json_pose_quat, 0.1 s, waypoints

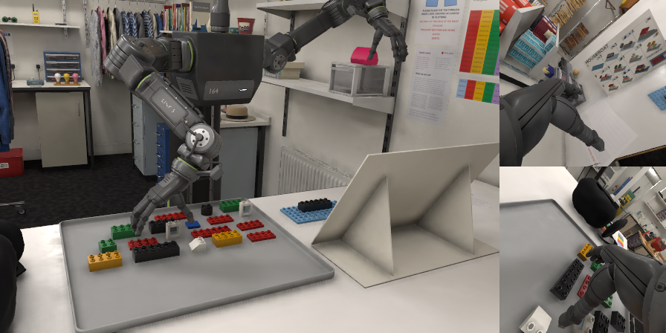R 550 -440 68, 0 1 -100, -9 -100 -1, 81, tips 13 -20 98, 18 99 98, 3 100 100, -10 100 96, -24 97 79. L 499 298 424, 0 0 -100, -100 0 0, 81, tips 13 10 103, 18 -89 104, 3 -89 105, -11 -90 102, -24 -88 86. Base. Camera 1326 -808 471, -76 58 -29, 59 81 5
{"right": {"position": [0.550, -0.440, 0.068], "rotation": [0.005, -0.999, 0.043, 0.001], "gripper": 0.081, "thumb": [0.013, -0.020, 0.098], "index": [0.018, 0.099, 0.098], "middle": [0.003, 0.100, 0.100], "ring": [-0.010, 0.100, 0.096], "little": [-0.024, 0.097, 0.079]}, "left": {"position": [0.499, 0.298, 0.424], "rotation": [0.000, -0.708, 0.706, 0.000], "gripper": 0.081, "thumb": [0.013, 0.010, 0.103], "index": [0.018, -0.089, 0.104], "middle": [0.003, -0.089, 0.105], "ring": [-0.011, -0.090, 0.102], "little": [-0.024, -0.088, 0.086]}, "base": [0.000, 0.000, 0.000]}

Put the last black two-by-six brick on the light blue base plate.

{"right": {"position": [0.547, -0.461, 0.046], "rotation": [0.001, -0.995, 0.095, -0.002], "ring": [-0.010, 0.100, 0.097], "little": [-0.024, 0.098, 0.079]}}
